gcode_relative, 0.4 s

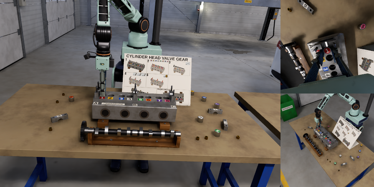R 551 -179 947, 0 0 -100, -100 0 0, 29. Base. Camera 1583 -66 1387, -92 7 -39, 4 100 7

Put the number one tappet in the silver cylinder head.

G91 G1 X0.7 Y-0.6 Z0.0 A0.4 B-0.3 C0.0 S40.5
